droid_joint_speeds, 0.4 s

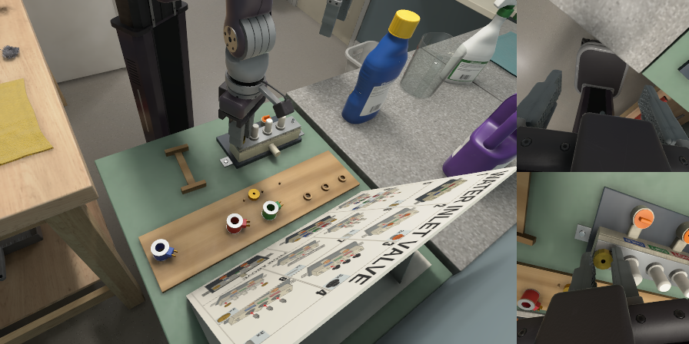R joints 23 40 26 105 2 9 155, 374 -320 73, 0 1 -100, 0 100 1, 22. L joints -22 26 22 102 0 30 22, 411 49 186, 0 0 -100, 0 -100 0, 94. Torso joints 840. Base. Camera 580 -714 536, -22 57 -79, 87 49 11

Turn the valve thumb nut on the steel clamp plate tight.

[-0.01, 0.00, 0.00, 0.01, -0.12, -0.02, 0.16, 0.66, 0.00, 0.00, 0.00, 0.00, 0.00, 0.00, 0.00, 0.00, 0.000, 0.000, 0.000, 0.000]
